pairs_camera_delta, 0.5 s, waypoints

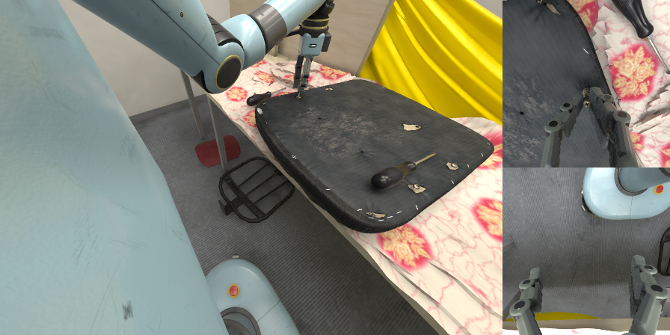R 253 379 159, 0 62 78, -55 -65 52, 104. L 159 -259 540, 1 62 78, 6 -78 62, 9. Camera 1104, 0 -62 -78

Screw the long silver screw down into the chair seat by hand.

R: position x=+0 y=+0 z=+0 | L: position x=+0 y=-1 z=+0 rotation rx=+0.8 ry=+39.5 rz=+49.8 grip=-1
